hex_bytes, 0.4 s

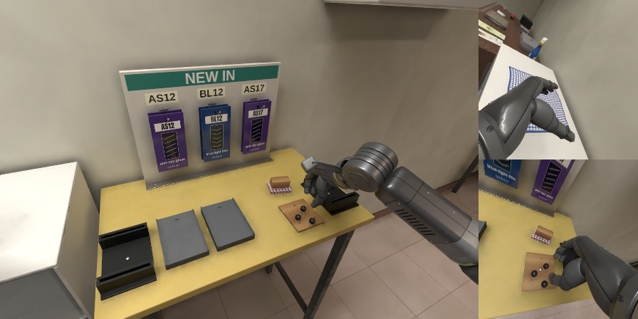R 212 424 467, -11 99 7, 1 -7 100, 32, tips 15 23 124, 24 70 125, 6 70 125, -10 40 66, -21 39 60. L -516 280 285, -39 18 90, 92 -1 40, 96, tips 15 12 123, 21 -105 124, 4 -106 126, -13 -107 122, -28 -105 102. Base. Head -24 29. Camera 500, 2 56 83, 100 -4 0

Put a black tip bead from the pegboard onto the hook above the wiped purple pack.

7AF6AF8FF8ED6F053BAAB8008008008008008008008008008008008008008008008028017FB800800800014800800800800800800800800800800800800800800800800800800800800
